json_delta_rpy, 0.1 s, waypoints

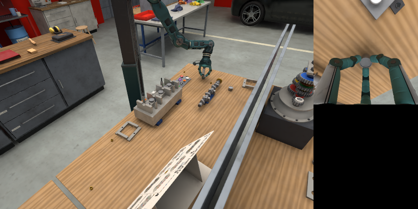R 460 35 37, 0 0 -100, 33 94 0, 27, tips 0 -22 152, 18 11 152, -20 11 152. Base. Camera 153 -1220 799, -6 76 -65, 100 3 -6

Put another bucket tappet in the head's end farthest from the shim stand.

{"arm": {"position": {"x": -29.0, "y": -31.0, "z": 30.0}, "grip": 0.09, "thumb": {"thumb_x": 0.0, "thumb_y": 9.8, "thumb_z": -4.1}, "index": {"index_x": -12.0, "index_y": -7.4, "index_z": -6.1}, "middle": {"middle_x": 12.8, "middle_y": -7.3, "middle_z": -6.1}}, "base": {"forward": -0.1, "left": 0.0, "turn_left": 0.0}}
